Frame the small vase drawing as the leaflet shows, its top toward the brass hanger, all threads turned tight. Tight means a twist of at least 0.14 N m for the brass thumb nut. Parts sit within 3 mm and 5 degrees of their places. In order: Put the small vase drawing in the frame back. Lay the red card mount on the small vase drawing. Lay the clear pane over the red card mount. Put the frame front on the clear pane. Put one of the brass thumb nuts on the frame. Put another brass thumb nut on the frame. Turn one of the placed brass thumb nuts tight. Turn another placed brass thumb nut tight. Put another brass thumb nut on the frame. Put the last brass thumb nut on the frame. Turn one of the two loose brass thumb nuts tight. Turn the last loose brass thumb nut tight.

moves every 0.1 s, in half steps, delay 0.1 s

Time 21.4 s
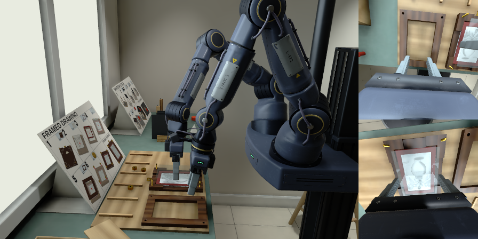C517 R497628491500600500495500400104e528511534 L507616442480598498504503600046e548486440

R502530501
R502518501
hold
R501500503
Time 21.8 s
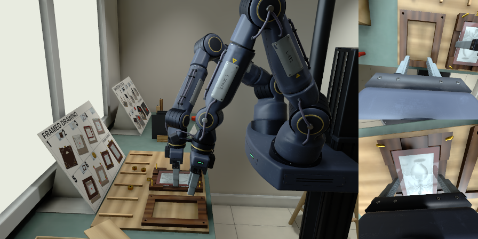C517 R497633491500600500495500400104e526515532 L507616442480598498504503600046e548486440

hold
hold
hold
R502498501500500500506
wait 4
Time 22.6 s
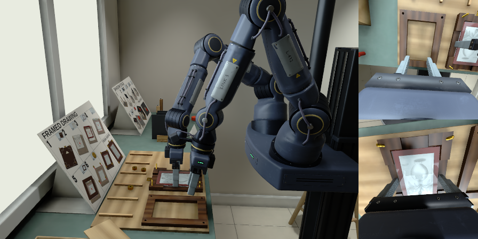C517 R497633491500600500495500400110e526515532 L507616442480598498504503600046e548486440

hold
R502492501
R502480501
R502462505498496504495 L496498507
R500442513499490506500 L492500516501500503500
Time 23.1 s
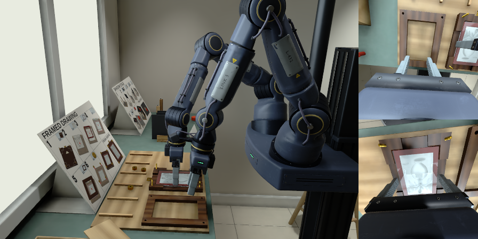C517 R496631491500600500495500400110e527514533 L507616442480598498504503600046e548486440

R497438528498476513482 L480506535503500508500
R495458542497458521500 L468512556504500515500
R493474555497444528480 L458524566503502517500
R492480561499440529500 L461538565503502517500
